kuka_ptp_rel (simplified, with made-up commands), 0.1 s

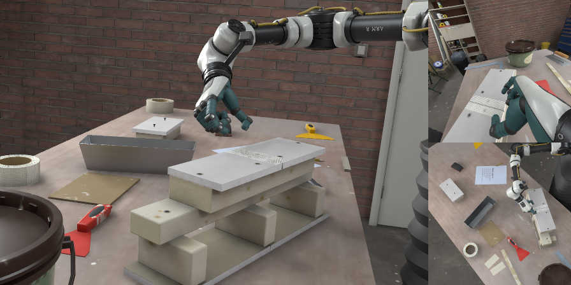R joints -6 86 100 135 -55 -11, 398 -362 207, -21 66 -72, 95 31 1, 33, tips 15 13 109, 15 80 111, 6 43 69, -10 41 59, -22 39 55. Torso joints 447. Camera 957 383 416, -54 -80 -24, -83 55 6

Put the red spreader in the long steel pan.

PTP_REL {A1 0.31, A2 -0.01, A3 -0.36, A4 0.78, A5 -0.49, A6 -0.01}
GRIP(33.3)
SET_middle({middle_x 0.0, middle_y 0.4, middle_z 1.0})
